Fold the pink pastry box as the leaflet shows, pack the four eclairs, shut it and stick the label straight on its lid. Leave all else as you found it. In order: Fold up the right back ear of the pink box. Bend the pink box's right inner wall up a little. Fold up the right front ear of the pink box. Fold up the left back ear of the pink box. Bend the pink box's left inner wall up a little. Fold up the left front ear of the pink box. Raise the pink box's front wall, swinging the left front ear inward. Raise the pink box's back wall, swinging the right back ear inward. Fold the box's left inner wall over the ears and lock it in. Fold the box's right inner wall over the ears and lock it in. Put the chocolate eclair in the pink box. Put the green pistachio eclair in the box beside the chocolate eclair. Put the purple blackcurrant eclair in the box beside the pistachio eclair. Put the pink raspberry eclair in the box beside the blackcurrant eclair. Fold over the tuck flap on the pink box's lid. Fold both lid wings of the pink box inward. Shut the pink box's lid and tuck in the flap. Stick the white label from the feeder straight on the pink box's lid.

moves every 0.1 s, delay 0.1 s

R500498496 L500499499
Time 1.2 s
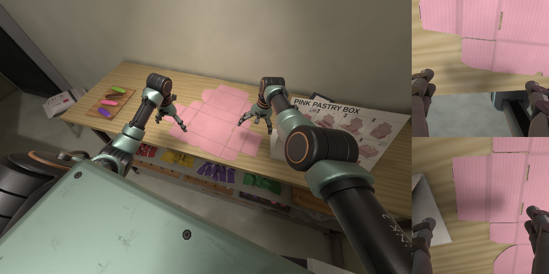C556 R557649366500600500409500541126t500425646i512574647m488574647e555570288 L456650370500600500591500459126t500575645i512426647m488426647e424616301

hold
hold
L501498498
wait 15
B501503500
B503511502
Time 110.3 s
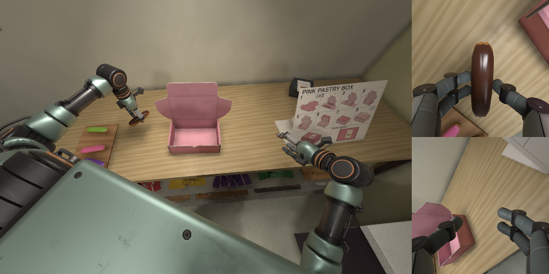C556 R575629331475559577561571465049t500466646i512532646m488532646e561630221 L419638374501600509578505437028t500525645i512480646m488480646e381580297

L519482485501480498500
L521489484502480498500
L520496484502480498500
L519505485502480498500
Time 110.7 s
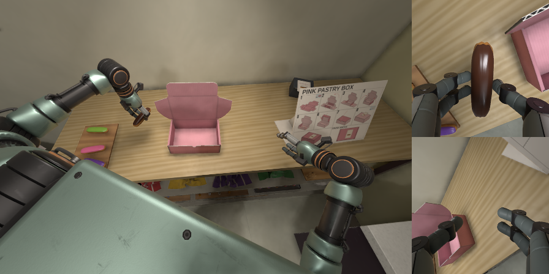C556 R575629331475559577561571465049t500466646i512532646m488532646e561630221 L427633368500599512593504462028t500525645i512480646m488480646e379577297

L519512486502480497500
L522518487501481497500
L528521488501482497500
L538517492501487496500
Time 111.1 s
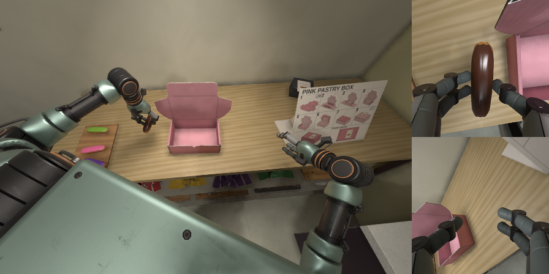C556 R575629332475559577561571465049t500466646i512532646m488532646e561630221 L435639363501599514599501490028t500525645i512480646m488480646e386592294

L547511495501492496500
L553506498501496495500
L556502499501499495500
L557501499500500496500
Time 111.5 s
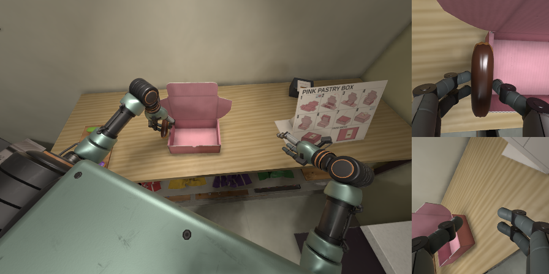C556 R575629331475559577561571465049t500466646i512532646m488532646e561630221 L455643362506599516600494501028t500525645i512480646m488480646e412616292

L558501499500501496500
L557501500501501495500
L558501500501501495500
L553509500499500498500
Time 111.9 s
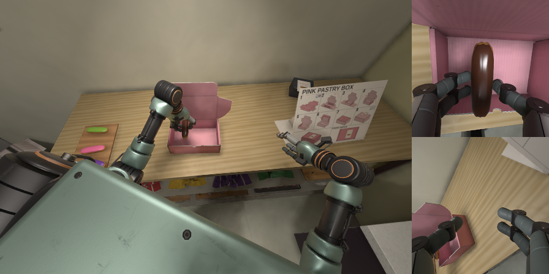C556 R575629331475559577561571465049t500466646i512532646m488532646e561630221 L479644362512598516599488500028t500525645i512480646m488480646e442625291

L546520500498500502500
L531536501496499507500
L514547501495499511500
L502546501497499509500
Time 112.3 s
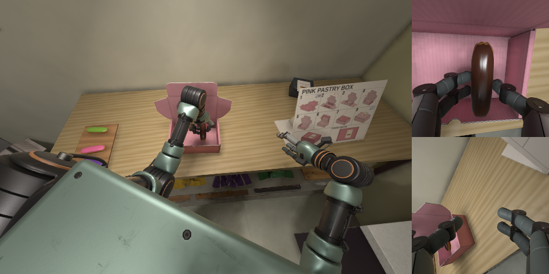C556 R574629331475559577561571465049t500466646i512532646m488532646e560630221 L495655363506599511600493501028t500525645i512480646m488480646e461624288

L499537500499499505500i500503499m500503499
L498523499t500498500i500501500m500501500
Lt500501500i500499500m500499500
Lt500502500i500498500m500498500
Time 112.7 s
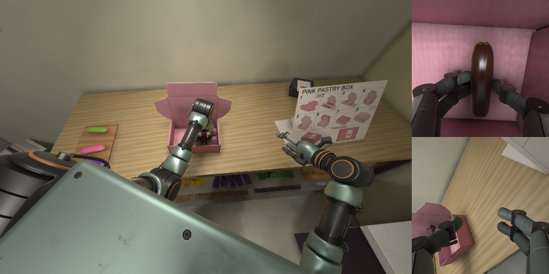C556 R575629331475559577561571465049t500466646i512532646m488532646e561630221 L495669363499600509600500502029t500525646i512479646m488480646e463624286

Lt500503500i500497500m500497500
Lt500504500i500496500m500496500
Li500496500m500496500
Lt500501500
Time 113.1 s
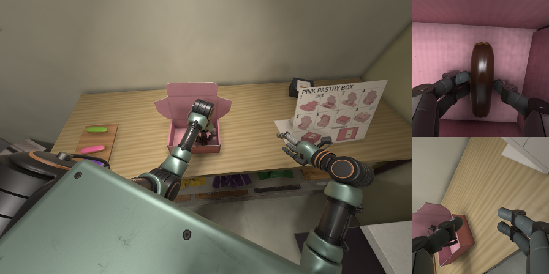C556 R575629331475559577561571465049t500466646i512532646m488532646e561630221 L495669363500600509600500502036t500529646i512476646m488476646e462624286

hold
hold
Li500498500m500498500
Lm500498500
Lm500498500
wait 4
L500499500
hold
hold
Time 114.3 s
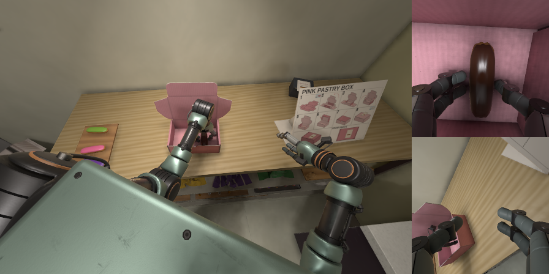C556 R575629331475559577561571465049t500466646i512532646m488532646e561630221 L495669363500600509600500502040t500529646i512472646m488472646e462624286

hold
L499483499
L499466499501500500500t500502500i500498500m500498500
L498453498504500500500
L492450496506500500500
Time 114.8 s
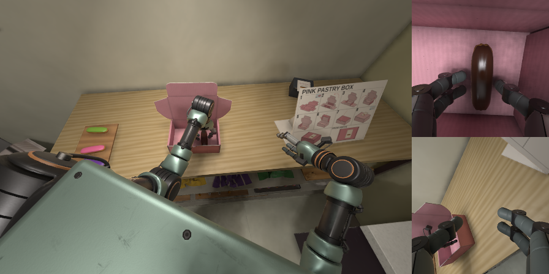C556 R575629331475559577561571465049t500466646i512532646m488532646e561630221 L495660363500599510600500502042t500530646i512471646m488471646e464624287

L475463496505500500500
L456478497504500500500
L445491498
L442495499500500499500i500499500m500499500
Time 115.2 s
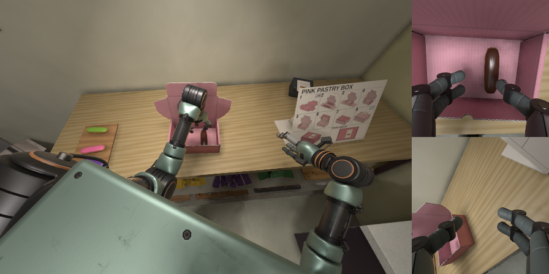C556 R574629331475559577560572465049t500466646i512532646m488532646e560630221 L483647362500598518600500502044t500531646i512470646m488470646e448626288

L442497499498500500500
L443497498
L444498498499499501500
L444498498499497500500t500501500
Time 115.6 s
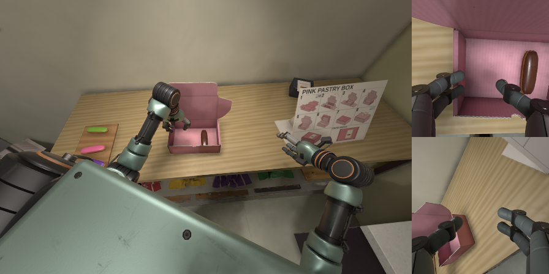C556 R575629331475559577561571465049t500466646i512532646m488532646e561630221 L459646362500599516600500502045t500531646i512470646m488470646e416618291

L444498498499493499500
L446497498499489499500
L449498500498486500500
L449498503498484500500
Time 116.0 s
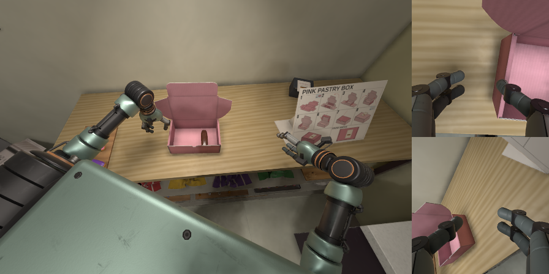C556 R575629331475559577561571465049t500466646i512532646m488532646e561630221 L437646362499599515599499514045t500532646i512470646m488470646e386594291

L454498510498482499500
L460497518498481499500
L467497528499480500500
L475498535499481500500
